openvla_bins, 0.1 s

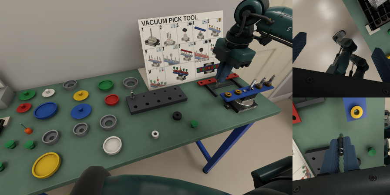R 263 -71 506, 0 71 70, 32 67 -67, 9. L -524 179 155, -1 70 71, 46 -63 63, 110. Base. Head -18 45. Camera 453, 0 -71 -71

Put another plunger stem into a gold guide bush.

144 128 126 128 128 128 0 128 128 128 128 128 128 255 128 128 128 128 128
